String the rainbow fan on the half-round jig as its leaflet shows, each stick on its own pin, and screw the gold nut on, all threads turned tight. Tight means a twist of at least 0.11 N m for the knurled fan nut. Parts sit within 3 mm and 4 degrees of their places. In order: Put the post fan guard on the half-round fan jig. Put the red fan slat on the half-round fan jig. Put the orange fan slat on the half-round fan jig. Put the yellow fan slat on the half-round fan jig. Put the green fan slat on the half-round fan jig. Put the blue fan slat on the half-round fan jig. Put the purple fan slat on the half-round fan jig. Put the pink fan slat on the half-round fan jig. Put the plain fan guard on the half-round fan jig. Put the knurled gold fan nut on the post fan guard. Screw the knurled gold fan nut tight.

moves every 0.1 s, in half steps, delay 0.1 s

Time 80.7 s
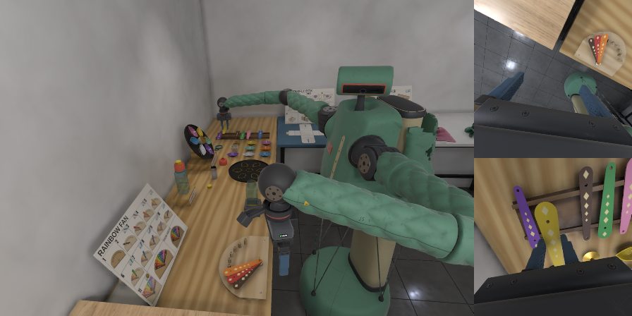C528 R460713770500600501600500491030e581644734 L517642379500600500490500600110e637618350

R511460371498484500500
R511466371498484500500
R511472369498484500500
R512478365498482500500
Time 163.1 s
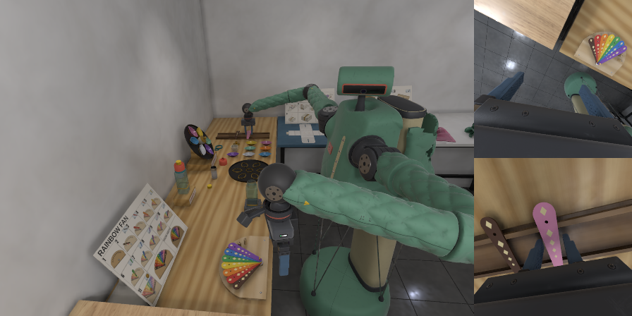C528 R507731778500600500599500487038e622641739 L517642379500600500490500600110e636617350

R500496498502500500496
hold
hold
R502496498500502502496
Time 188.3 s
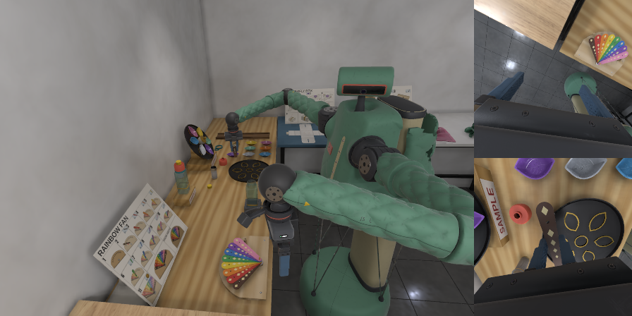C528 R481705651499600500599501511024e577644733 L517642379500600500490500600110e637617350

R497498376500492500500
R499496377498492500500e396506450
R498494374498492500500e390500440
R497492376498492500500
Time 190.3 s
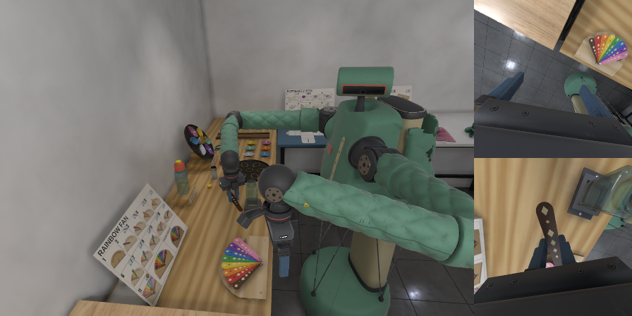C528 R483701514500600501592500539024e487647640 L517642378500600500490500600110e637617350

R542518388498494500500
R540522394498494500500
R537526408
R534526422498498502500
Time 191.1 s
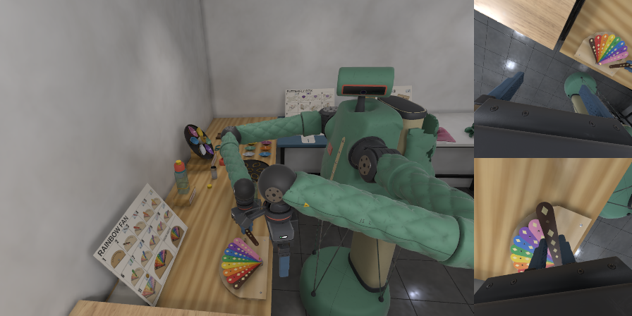C528 R496713474500600501589500545024e482655599 L517642378500600500490500600110e637617350

R503524497
R502516500
R502512502
R502508502
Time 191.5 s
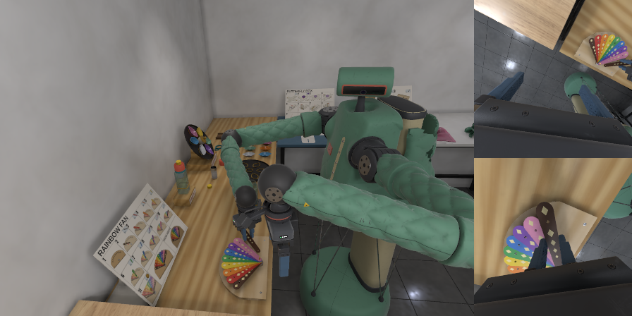C528 R497719472500600500589500545024e483658598 L517642378500600500490500600110e637617350

R502506502
R502502502
hold
hold
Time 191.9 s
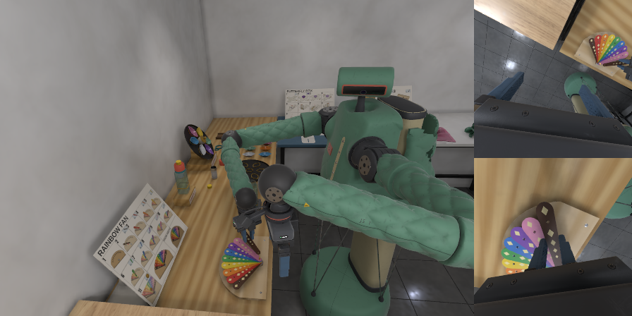C528 R497721472499600500589500545024e483659598 L517642378500600500490500600110e637617350

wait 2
R503498505
hold
R503498505
hold
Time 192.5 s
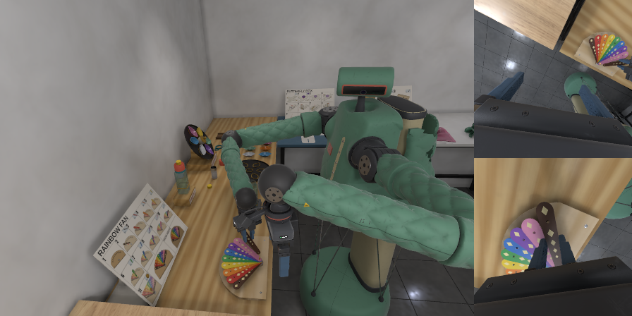C528 R497721473499600500589500545024e483659598 L517642378500600500490500600110e637617350

hold
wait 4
R503496497
R504496491
R503498486
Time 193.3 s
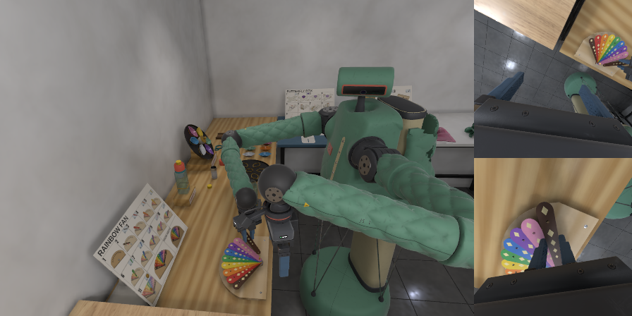C528 R497721472499600500589500545024e483659598 L517642378500600500490500600110e637617350

R504498484
R503500486
R502502490498500500500
R503502497
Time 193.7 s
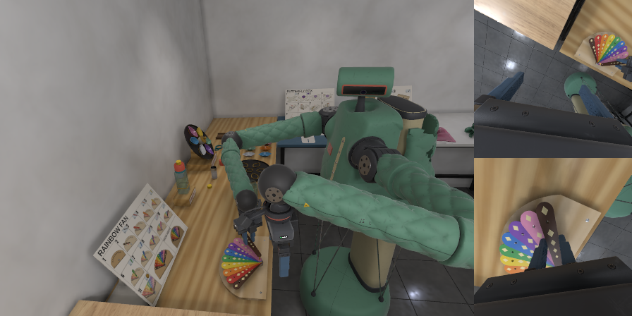C528 R497721469500600500589500545024e483659594 L517642378500600500490500600110e637617350

R504502501
R504502501
R502502500
R502502502
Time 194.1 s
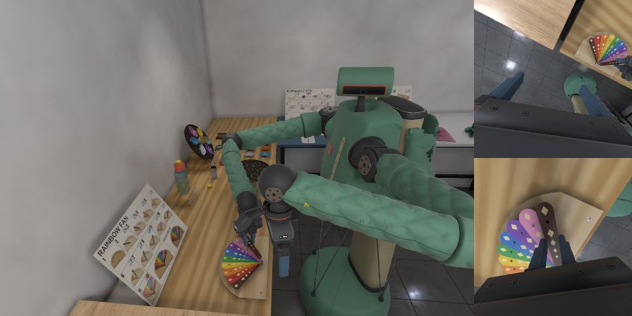C528 R498723468500600500589500545024e483660594 L517642378500600500490500600110e637617350

R502502502
R502502502
hold
R502500502
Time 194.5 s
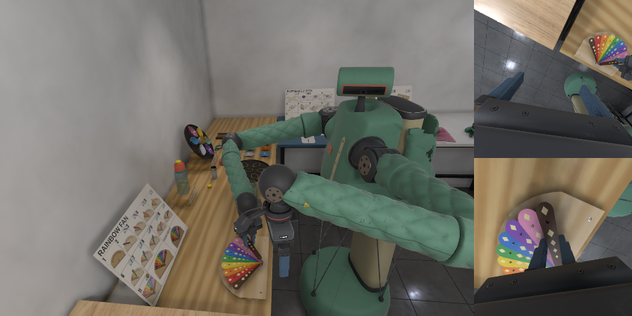C528 R498724468500600500589500545024e484661594 L517642378500600500490500600110e637617350

R502498500
hold
hold
R502500502
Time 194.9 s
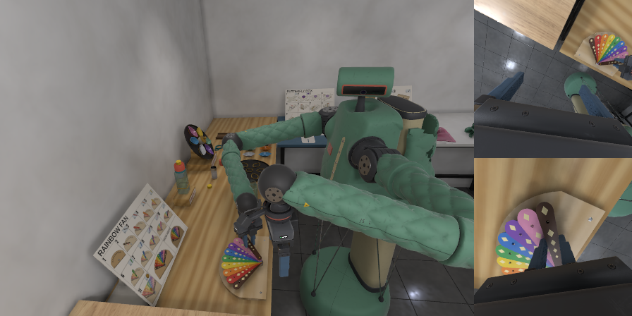C528 R498724468500600500589500545024e484661594 L517642378500600500490500600110e637617350

R502502502
R502502502
R502502502500500500514
hold
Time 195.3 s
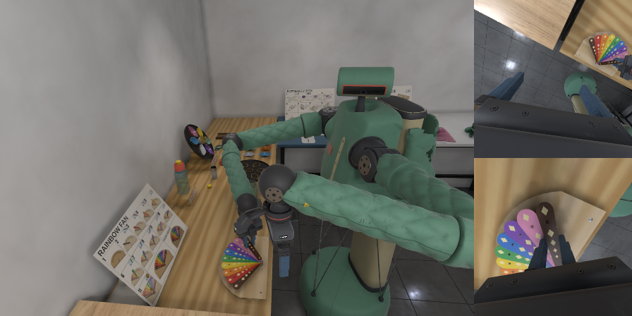C528 R498725468500600500589500545024e484662594 L517642378500600500490500600110e637617350

hold
hold
hold
hold
Re499484487
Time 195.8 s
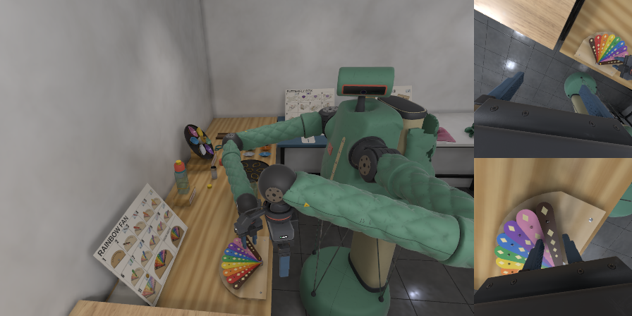C528 R498725468500600500589500545037e484662594 L517642378500600500490500600110e637617350

Re496454483
Re495440485
Re498440483
Re499434477
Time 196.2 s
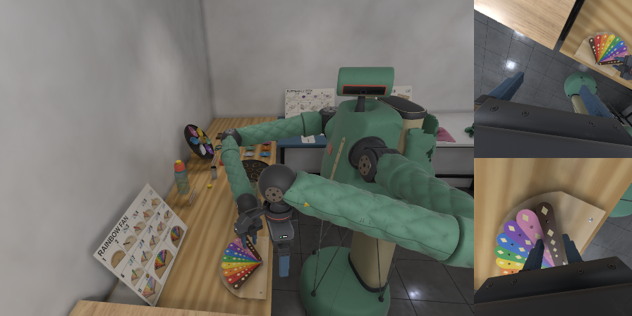C528 R498725468500600500589500545038e483653593 L517642378500600500490500600110e637617350

Re499438477
Re503440476
Re504444474
hold
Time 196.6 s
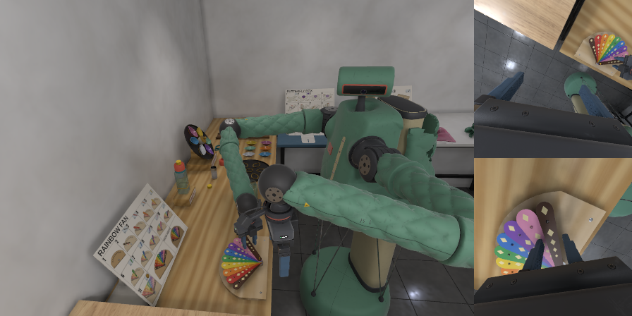C528 R498725468500600500589500545037e483637590 L517642378500600500490500600110e637617350

hold
hold
hold
hold
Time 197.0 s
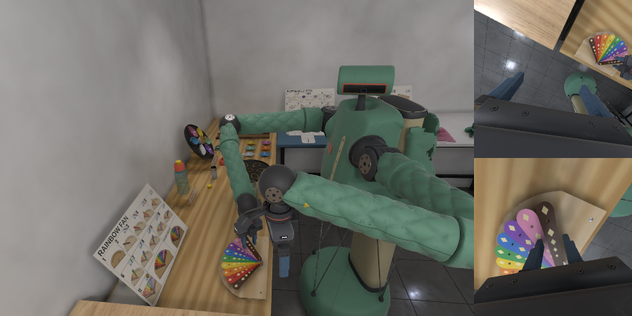C528 R498725468500600500589500545038e483633589 L517642378500600500490500600110e637617350

hold
R502484502
R502470502
R501460504
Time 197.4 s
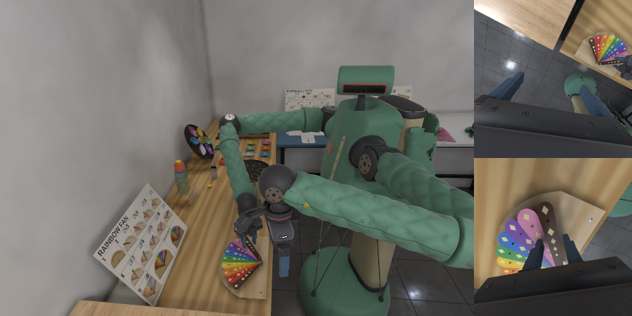C528 R498723468500600500589500545038e483632589 L517642378500600500490500600110e637617350

R500458508500502500500
R496460526500508500500
R487460546500514500504
R478454571500522500500
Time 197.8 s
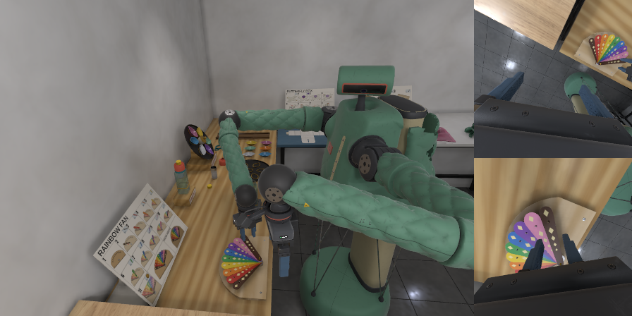C528 R497715472500600500591500541038e483628592 L517642378500600500490500600110e637617350

R473448590500530500500
R470446606500536500500e505468595
R466446613500540500500e510468601
R466448613500544500500e515470604
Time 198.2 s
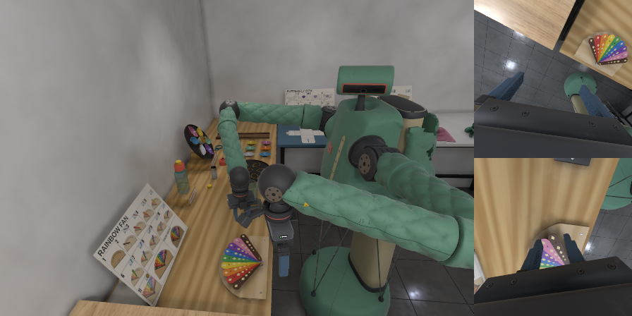C528 R490705492499600500598501519042e484621612 L517642379500600500490500600110e637617350

R466452613500548498500e520474603
R468456614502550498500
R468458614502550500500
R467464618500554500500
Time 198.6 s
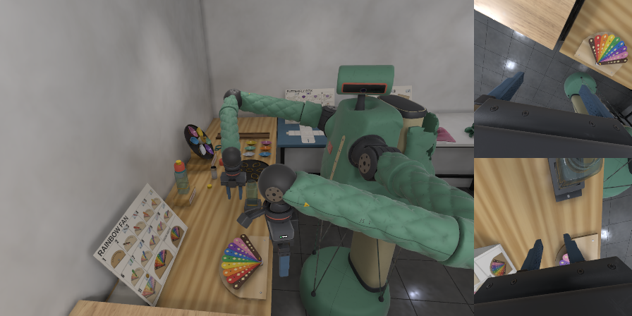C528 R483695516500600500598500483042e489613637 L517642378500600500490500600110e637617350

R466468622500558500500e541486601
R468472622502558500500e544486596
R468474622502560500500e547490593
R468478622502564498500e549498591
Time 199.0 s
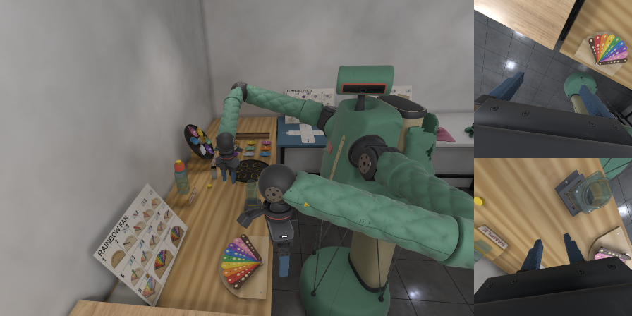C528 R476688543499600500582501442042e499610662 L517642378500600500490500600110e637618350

R469482620503564497500e549500583
R468482622503564497500e552502579
R468478622503566497500e555502576
R468476624503568497500e555506572
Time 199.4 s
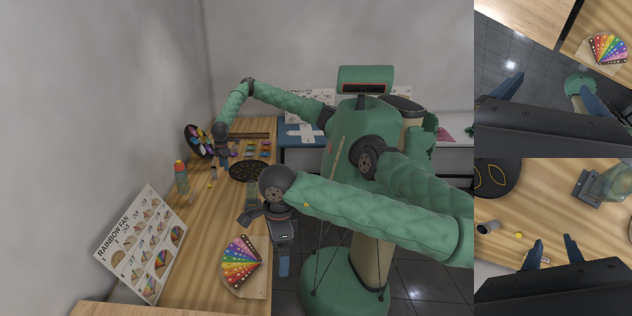C528 R469685569502600501545500411042e512609683 L517642378500600500490500600110e637618350

R469474620503568497500e555506566
R469474620501570496500e556506562
R473476621501570496500e557508558
R472474623501570496500e556510554
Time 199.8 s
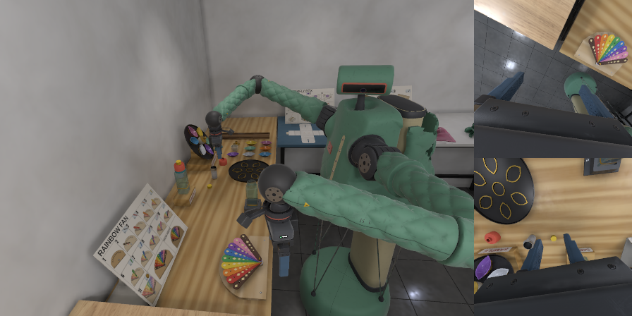C528 R462680595506600499493500400042e526610699 L517642378500600500490500600110e637618350

R475476619501568496500e554512549
R473478621499570496500e551516544
R474478623498572498500e554516543
R475480621498570498500
